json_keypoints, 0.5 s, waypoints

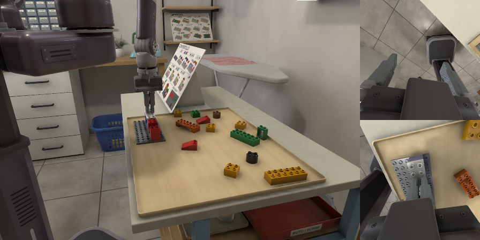R 322 -136 71, -1 0 -100, 71 -71 0, 8. L 411 263 312, -1 0 -100, -27 -96 0, 94. Base. Camera -341 -677 362, 79 49 -37, 52 -85 -2
{"right": {"points": [322.6, -135.8, 191.4, 311.9, -126.2, 71.5, 331.4, -145.8, 71.4]}, "left": {"points": [412.0, 262.9, 431.9, 395.7, 207.9, 312.0, 426.6, 317.6, 311.8]}, "base": [0.0, 0.0, 0.000]}

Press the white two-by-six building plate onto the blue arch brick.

{"right": {"points": [333.9, -163.9, 206.4, 322.0, -154.9, 86.5, 344.0, -173.5, 86.4]}, "left": {"points": [411.5, 261.9, 432.2, 395.2, 207.0, 312.3, 426.1, 316.8, 312.1]}, "base": [0.2, -0.4, 0.001]}
